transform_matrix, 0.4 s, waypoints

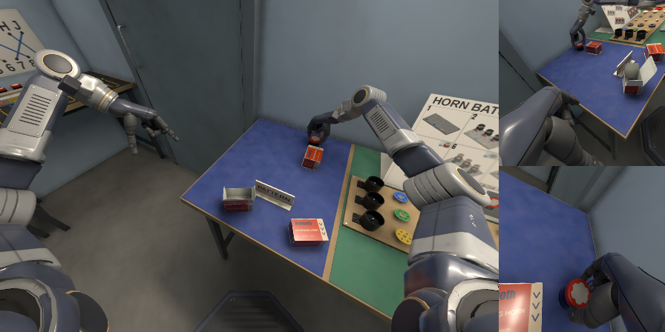R 695 -282 42, 0 0 -100, 84 54 0, 29, tips 15 17 125, 15 79 126, 6 43 74, -10 40 66, -21 39 60. L 501 275 162, -31 -20 -93, -53 85 0, 72, tips 15 12 123, 15 -105 124, 6 -44 74, -10 -40 66, -21 -39 59. Base. Head 0 46. Camera 115 0 469, 70 0 -72, 0 -100 0
right matrix: -0.543 0.840 -0.001 0.695 0.840 0.543 0.003 -0.282 0.003 0.000 -1.000 0.042; gripper: 0.029; thumb: 0.015 0.017 0.125; index: 0.015 0.079 0.126; middle: 0.006 0.043 0.074; ring: -0.010 0.040 0.066; little: -0.021 0.039 0.060
left matrix: -0.786 -0.534 -0.311 0.501 -0.494 0.846 -0.201 0.275 0.370 -0.004 -0.929 0.162; gripper: 0.072; thumb: 0.015 0.012 0.123; index: 0.015 -0.105 0.124; middle: 0.006 -0.044 0.074; ring: -0.010 -0.040 0.066; little: -0.021 -0.039 0.059
base: 0.000 0.000 0.000
head: 0.001 0.798

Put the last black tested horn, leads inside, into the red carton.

right matrix: -0.543 0.840 -0.001 0.695 0.840 0.543 0.003 -0.282 0.003 0.000 -1.000 0.048; gripper: 0.014; thumb: 0.016 0.028 0.122; index: 0.016 0.064 0.123; middle: 0.006 0.043 0.069; ring: -0.010 0.040 0.061; little: -0.020 0.040 0.055
left matrix: -0.786 -0.534 -0.311 0.501 -0.494 0.846 -0.201 0.275 0.371 -0.004 -0.929 0.162; thumb: 0.015 0.013 0.124; index: 0.015 -0.106 0.124; ring: -0.010 -0.040 0.065; little: -0.021 -0.040 0.059
head: 0.004 0.798
